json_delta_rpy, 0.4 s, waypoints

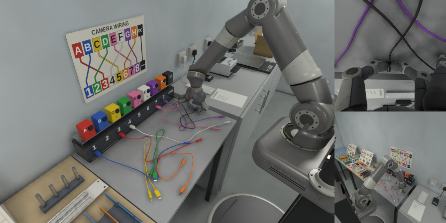R 599 -43 857, 12 -23 -96, 96 28 5, 4, tips 0 -17 158, 30 122 159, 0 10 159, -30 122 159. Base. Camera 1 725 1558, 59 -54 -60, -67 -75 1

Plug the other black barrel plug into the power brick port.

{"arm": {"position": {"x": -0.1, "y": 0.0, "z": 20.6}, "grip": 0.00, "thumb": {"thumb_x": 0.0, "thumb_y": 4.6, "thumb_z": -2.0}, "index": {"index_x": 0.0, "index_y": -12.3, "index_z": 8.8}, "middle": {"middle_x": 0.0, "middle_y": -5.2, "middle_z": -2.7}, "ring": {"ring_x": 0.0, "ring_y": -11.7, "ring_z": 8.9}}, "base": {"forward": 0.1, "left": 0.0, "turn_left": 0.0}}
